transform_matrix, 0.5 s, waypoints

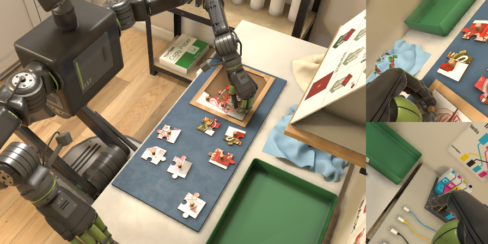R 441 -449 227, 0 0 -100, 100 0 0, 96, tips 15 -12 123, 21 106 124, 4 106 125, -13 107 122, -28 104 102. L 524 201 39, 3 -3 -100, -93 37 -4, 5, tips 15 -35 124, 24 -56 125, 7 -55 126, -10 -41 63, -22 -40 57. Base. Camera 792 -642 1010, -32 55 -77, 86 50 0
right matrix: 0.000 1.000 -0.002 0.441 1.000 0.000 0.002 -0.449 0.002 -0.002 -1.000 0.227; gripper: 0.096; thumb: 0.015 -0.012 0.123; index: 0.021 0.106 0.124; middle: 0.004 0.106 0.125; ring: -0.013 0.107 0.122; little: -0.028 0.104 0.102
left matrix: -0.372 -0.928 0.032 0.524 -0.928 0.371 -0.032 0.201 0.018 -0.042 -0.999 0.039; gripper: 0.005; thumb: 0.015 -0.035 0.124; index: 0.024 -0.056 0.125; middle: 0.007 -0.055 0.126; ring: -0.010 -0.041 0.063; little: -0.022 -0.040 0.057
base: 0.000 0.000 0.000

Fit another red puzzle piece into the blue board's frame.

left matrix: -0.372 -0.928 0.032 0.525 -0.928 0.371 -0.033 0.202 0.018 -0.042 -0.999 0.036; gripper: 0.000; thumb: 0.015 -0.039 0.123; index: 0.023 -0.055 0.124; middle: 0.006 -0.053 0.125; ring: -0.010 -0.041 0.062; little: -0.021 -0.040 0.057
